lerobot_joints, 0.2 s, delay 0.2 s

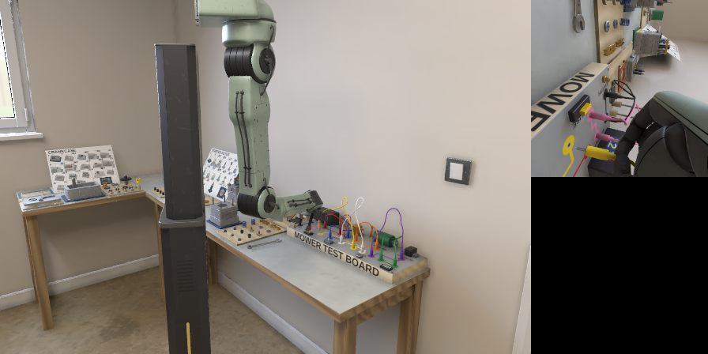R joints -43 -2 84 50 -30 -127, 448 436 103, 75 38 -55, -45 89 0, 0, tips 22 50 127, 25 62 130, 8 54 76, -14 51 68. Torso joints 830. Base. Camera -58 -1091 671, 16 96 -23, 99 -16 0
{"j1.pos": -43.1, "j2.pos": -1.8, "j3.pos": 84.1, "j4.pos": 50.3, "j5.pos": -30.5, "j6.pos": -126.6, "grip.pos": 0, "thumb_x.pos": 21.6, "thumb_y.pos": 49.9, "thumb_z.pos": 127.3, "index_x.pos": 25.5, "index_y.pos": 61.6, "index_z.pos": 130.3, "middle_x.pos": 8.4, "middle_y.pos": 54.2, "middle_z.pos": 76.4, "ring_x.pos": -13.6, "ring_y.pos": 51.2, "ring_z.pos": 67.8, "t1.pos": 829.6, "forward.pos": 0.0, "left.pos": 0.0, "turn_left.pos": 0.0}

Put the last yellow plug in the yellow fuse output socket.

{"j1.pos": -43.2, "j2.pos": -1.8, "j3.pos": 83.1, "j4.pos": 51.5, "j5.pos": -29.7, "j6.pos": -128.0, "grip.pos": 0, "thumb_x.pos": 24.6, "thumb_y.pos": 62.8, "thumb_z.pos": 119.8, "index_x.pos": 28.4, "index_y.pos": 47.0, "index_z.pos": 120.8, "middle_x.pos": 8.4, "middle_y.pos": 54.7, "middle_z.pos": 73.7, "ring_x.pos": -13.7, "ring_y.pos": 52.3, "ring_z.pos": 66.2, "t1.pos": 829.6, "forward.pos": 0.1, "left.pos": 0.0, "turn_left.pos": 0.0}
